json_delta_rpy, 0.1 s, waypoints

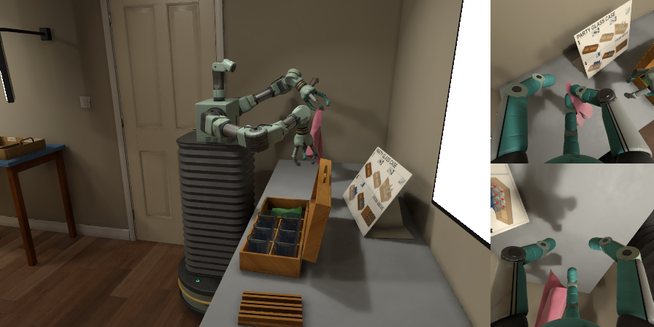R 512 -187 201, 11 21 -97, -92 38 -2, 60, tips 0 -38 147, 33 19 147, -33 19 146. L 576 55 427, 69 -34 -64, -16 -93 33, 20, tips 0 5 144, 33 -19 147, -8 -8 145. Base. Camera 572 -1774 670, -21 93 -29, 98 22 -1

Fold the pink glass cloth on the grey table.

{"right": {"position": {"x": -5.3, "y": 24.7, "z": -8.4}, "rotation": {"roll": 13.7, "pitch": -6.1, "yaw": -3.1}, "thumb": {"thumb_x": 0.0, "thumb_y": 0.0, "thumb_z": -0.1}, "index": {"index_x": 0.1, "index_y": 0.0, "index_z": -0.1}, "middle": {"middle_x": 0.9, "middle_y": 0.3, "middle_z": 0.2}}, "left": {"position": {"x": -2.8, "y": -4.3, "z": 14.2}, "rotation": {"roll": 0.0, "pitch": 0.1, "yaw": -13.6}, "grip": 0.04, "thumb": {"thumb_x": 0.0, "thumb_y": -7.0, "thumb_z": -3.8}, "index": {"index_x": -0.5, "index_y": 0.7, "index_z": -0.1}, "middle": {"middle_x": 9.5, "middle_y": 9.0, "middle_z": -6.3}}, "base": {"forward": 0.0, "left": -0.1, "turn_left": 0.0}}
